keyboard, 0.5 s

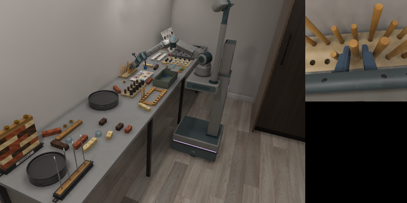R -214 910 2298, -65 71 28, 40 0 92, 22. Base. Camera 980, 2 50 87, 100 -3 0

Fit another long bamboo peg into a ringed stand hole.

> x22
